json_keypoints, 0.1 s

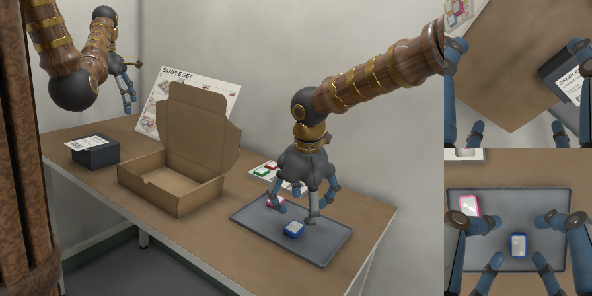R 511 -327 874, 26 0 -97, -69 -70 -18, 77, tips 0 -49 179, 48 0 179, 0 48 179, -49 0 179. L 476 438 968, 0 0 -100, 0 -100 0, 195, tips 0 110 179, 110 0 179, 0 -110 179, -110 0 179. Base. Camera -220 -588 1319, 75 54 -38, 61 -78 9
{"right": {"points": [480.0, -326.8, 990.4, 544.7, -293.2, 883.3, 477.1, -361.2, 865.6], "thumb": [0.0, -48.6, 178.9], "index": [48.4, 0.3, 178.7], "middle": [-0.1, 48.5, 178.9], "ring": [-48.7, 0.1, 178.7]}, "left": {"points": [476.1, 437.9, 1087.7, 475.8, 330.4, 967.5, 475.8, 545.8, 967.9], "thumb": [0.0, 109.8, 178.8], "index": [109.7, 0.0, 178.8], "middle": [0.0, -109.8, 178.8], "ring": [-109.8, 0.0, 178.8]}, "base": [0.0, 0.0, 0.000]}

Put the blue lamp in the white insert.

{"right": {"points": [479.8, -327.0, 986.4, 544.6, -293.2, 879.4, 476.7, -361.5, 861.5], "thumb": [0.0, -48.7, 178.9], "index": [48.5, 0.3, 178.7], "middle": [-0.4, 49.1, 178.9], "ring": [-49.0, 0.0, 178.8]}, "left": {"points": [475.8, 438.1, 1087.8, 475.7, 330.5, 967.7, 475.7, 545.9, 967.8]}, "base": [-0.2, 0.0, 0.000]}
